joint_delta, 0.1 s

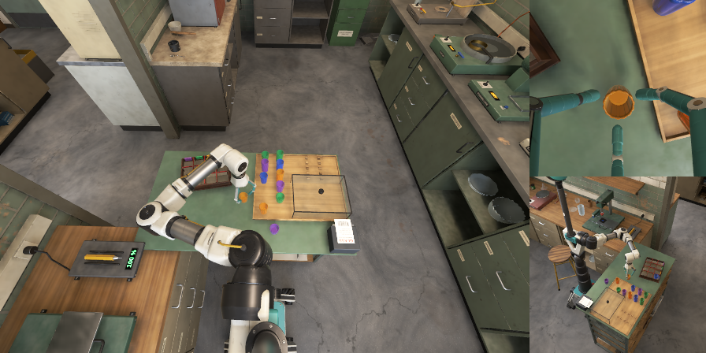R joints 75 14 96 118 -76 -95 95, 112 -573 61, 0 0 -100, -69 73 0, 56, tips 0 -34 199, 30 17 200, -30 17 199. Torso joints 438. Base. Head -88 58. Camera -17 -79 1050, 2 -52 -85, -100 -3 0

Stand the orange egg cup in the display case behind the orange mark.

R491496518497515512504492t500505500i495497499m504498500 B500500500 E500500
